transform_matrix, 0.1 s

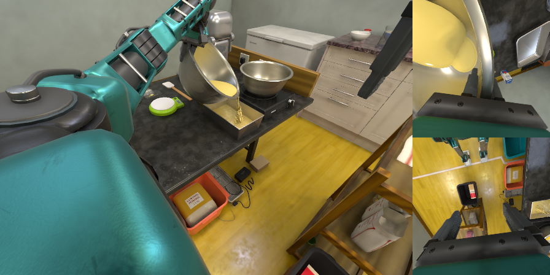R 345 41 460, 0 0 -100, 0 100 0, 94. L 459 668 316, -15 40 -90, -86 41 32, 19. Camera 92 67 545, 45 57 -68, 79 -62 0
right matrix: -1.000 0.000 -0.001 0.345 0.000 1.000 -0.001 0.041 0.001 -0.001 -1.000 0.460; gripper: 0.094
left matrix: -0.498 -0.855 -0.146 0.459 -0.820 0.409 0.400 0.668 -0.282 0.319 -0.905 0.316; gripper: 0.019

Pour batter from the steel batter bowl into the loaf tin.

right matrix: -1.000 0.000 0.000 0.345 0.000 1.000 0.001 0.039 0.000 0.001 -1.000 0.460
left matrix: -0.468 -0.883 -0.042 0.448 -0.847 0.434 0.309 0.682 -0.254 0.180 -0.950 0.309; gripper: 0.000
